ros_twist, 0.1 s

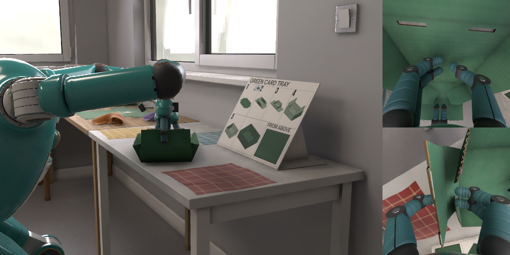R 496 -61 73, -1 0 -100, 32 95 0, 30, tips 0 -24 130, 12 23 131, -12 23 130. L 562 110 25, -14 -45 -89, 95 -30 1, 12, tips 0 15 145, 12 -14 147, -12 -14 147. Base. Camera 65 -1405 365, 36 92 -17, 93 -36 -1

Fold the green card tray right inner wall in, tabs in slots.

right_twist: {linear: {x: -0.029, y: 0.004, z: 0.023}, angular: {x: 0.00, y: 0.00, z: 0.00}}
right_gripper: {position: 0.030}
right_thumb: {thumb_x: 0.000, thumb_y: 0.000, thumb_z: 0.000}
right_index: {index_x: 0.000, index_y: 0.000, index_z: 0.000}
right_middle: {middle_x: 0.000, middle_y: 0.000, middle_z: 0.000}
left_twist: {linear: {x: 0.000, y: -0.001, z: 0.019}, angular: {x: 0.00, y: 0.00, z: 0.00}}
left_gripper: {position: 0.019}
left_thumb: {thumb_x: 0.000, thumb_y: 0.043, thumb_z: 0.000}
left_index: {index_x: 0.000, index_y: -0.047, index_z: -0.003}
left_middle: {middle_x: 0.000, middle_y: -0.044, middle_z: 0.000}
cmd_vel: {linear: {x: 0.000, y: 0.000}, angular: {z: 0.00}}
